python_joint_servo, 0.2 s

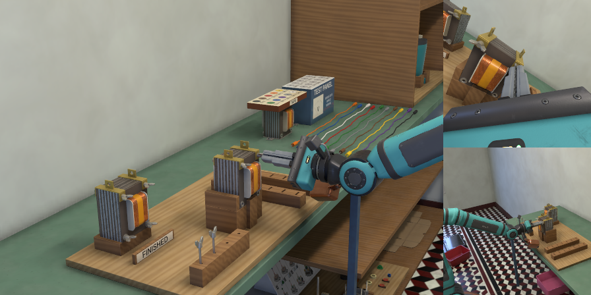R joints -10 -8 130 2 -33 129, 730 108 182, 99 15 1, 9 -65 75, 2. Base. Camera -61 1214 653, 61 -73 -31, -77 -64 -3
arm.servo_j([-0.166, -0.138, 2.267, 0.036, -0.568, 2.260])
arm.gripper.move(0.002)
base.move(0.000, 0.000, 0.000)

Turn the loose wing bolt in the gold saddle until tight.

arm.servo_j([-0.163, -0.140, 2.268, 0.021, -0.562, 2.894])
arm.gripper.move(0.000)
